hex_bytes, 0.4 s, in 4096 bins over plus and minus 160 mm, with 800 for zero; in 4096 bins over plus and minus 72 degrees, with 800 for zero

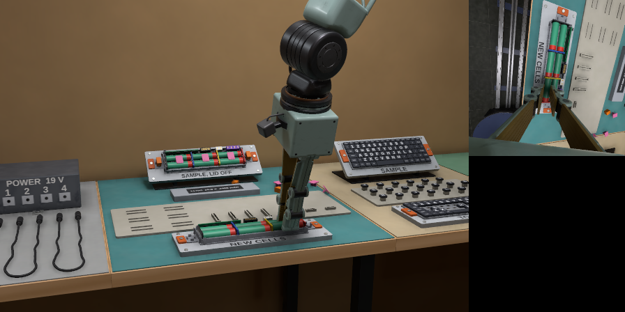R 107 374 1024, -7 97 25, -26 -26 93, 17. Base. Camera 421, 0 24 97, 100 0 0

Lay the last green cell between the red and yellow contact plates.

800800800800800800D22800800800
